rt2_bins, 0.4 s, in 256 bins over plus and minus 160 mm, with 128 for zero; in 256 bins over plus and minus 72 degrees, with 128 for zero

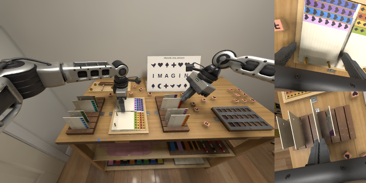R 438 -242 112, 0 41 -91, 100 0 0, 1. L 495 60 38, 0 -1 -100, -100 1 0, 110. Base. Head -2 40. Camera 125 -3 430, 76 -3 -65, -3 -100 0

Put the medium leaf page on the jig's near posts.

0 128 145 190 128 128 128 255 93 122 165 128 112 128 0 128 128 128 128 128
